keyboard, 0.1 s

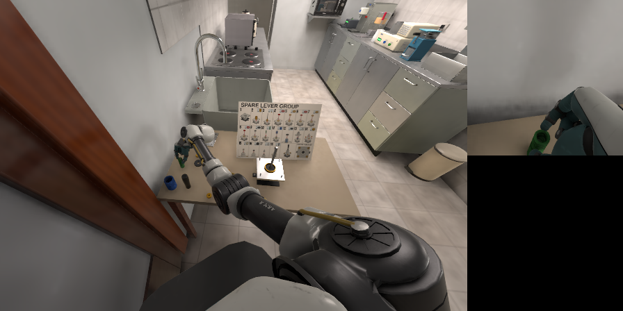R -258 611 515, -26 93 -27, -78 -4 63, 15, tips 15 26 124, 15 69 125, 7 44 74, -10 40 66, -21 39 59. Base. Head -29 46. Camera 672, 2 75 67, 100 -2 0

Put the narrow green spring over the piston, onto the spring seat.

> x5 thumb 0 1 0 index 0 -1 0
